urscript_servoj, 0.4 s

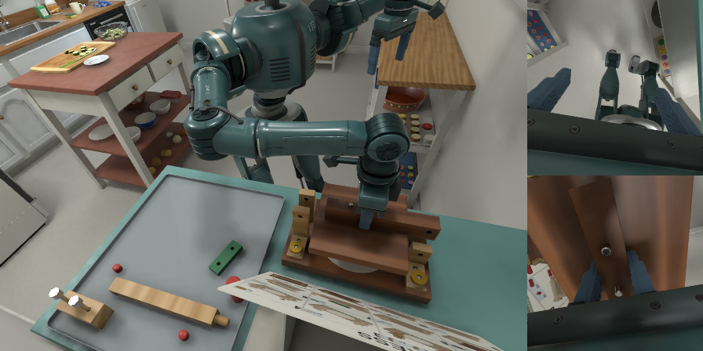R joints 92 32 -89 76 -89 91 9, 554 -177 133, 1 2 -100, -58 82 1, 32. L joints 124 49 -91 124 -57 98 -102, 313 163 286, 0 0 -100, 0 -100 0, 110. Torso joints 415. Base. Camera 729 -515 613, -61 36 -70, 58 81 -10
servoj([1.5987, 0.5614, -1.5458, 1.3335, -1.5474, 1.5900, 0.1603]) # right
rq_move(181) # right
servoj([2.1667, 0.8482, -1.5813, 2.1627, -0.9963, 1.7054, -1.7880]) # left
rq_move(0) # left
set_torso([0.415])
set_base([0.000, 0.000, 0.0000])

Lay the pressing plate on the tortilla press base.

servoj([1.5953, 0.5580, -1.5572, 1.3417, -1.5605, 1.5948, 0.1717]) # right
rq_move(255) # right
servoj([2.1674, 0.8499, -1.5808, 2.1654, -0.9959, 1.7049, -1.7869]) # left
